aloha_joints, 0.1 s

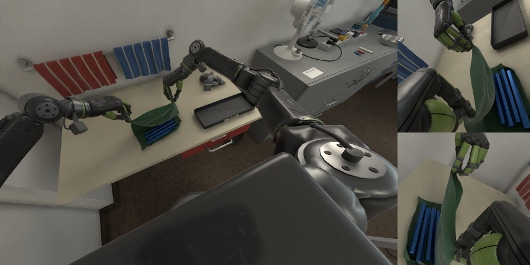R joints 69 32 -63 60 115 -78 -59, 551 -123 914, -17 24 -96, 15 97 21, 0, tips 13 38 125, 18 51 126, 5 52 127, -12 47 121, -28 49 110. L joints 62 44 -60 102 84 -57 -16, 505 86 934, 9 -16 -98, -42 89 -19, 0, tips 11 -54 120, 22 -48 125, 4 -61 124, -13 -50 122, -28 -53 110. Torso joints 393. Base. Head -26 57. Camera 86 -30 1348, 48 -23 -84, -44 -90 0
[1.080, 0.765, -1.041, 1.777, 1.460, -0.991, -0.288, 0.00, 0.011, -0.054, 0.120, 0.022, -0.048, 0.125, 0.004, -0.061, 0.124, -0.013, -0.050, 0.122, -0.028, -0.053, 0.110, 1.212, 0.553, -1.094, 1.048, 2.004, -1.362, -1.023, 0.00, 0.013, 0.038, 0.125, 0.018, 0.051, 0.126, 0.005, 0.052, 0.127, -0.012, 0.047, 0.121, -0.028, 0.049, 0.110, 0.393, 0.000, 0.000, 0.000, -0.450, 1.001]

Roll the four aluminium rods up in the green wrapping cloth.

[1.098, 0.751, -1.065, 1.780, 1.386, -1.015, -0.186, 0.00, 0.017, -0.064, 0.116, 0.020, -0.038, 0.120, 0.004, -0.058, 0.123, -0.013, -0.050, 0.122, -0.028, -0.053, 0.110, 1.201, 0.561, -1.090, 1.056, 1.996, -1.343, -1.036, 0.00, 0.017, 0.064, 0.115, 0.020, 0.036, 0.120, 0.005, 0.043, 0.123, -0.012, 0.047, 0.121, -0.028, 0.048, 0.110, 0.393, 0.000, 0.000, 0.000, -0.450, 1.001]
